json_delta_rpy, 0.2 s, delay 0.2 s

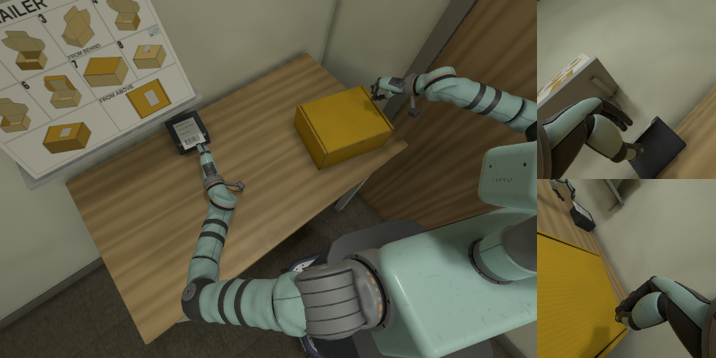R 559 -174 201, 25 3 -97, 77 60 22, 0, tips 12 34 104, 18 42 105, 3 42 105. L 568 403 88, 81 14 -57, -56 -9 -82, 31, tips 13 -17 105, 18 -61 106, 4 -61 105. Base. Camera 66 353 897, 40 -14 -91, -28 -96 3

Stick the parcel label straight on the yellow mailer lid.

{"left": {"position": {"x": 7.9, "y": 5.4, "z": -4.8}, "rotation": {"roll": -0.3, "pitch": -0.5, "yaw": 1.3}, "grip": 0.26, "thumb": {"thumb_x": 0.0, "thumb_y": -1.1, "thumb_z": 0.0}, "index": {"index_x": 0.0, "index_y": 1.9, "index_z": -0.5}, "middle": {"middle_x": 0.0, "middle_y": 2.0, "middle_z": 0.0}}}
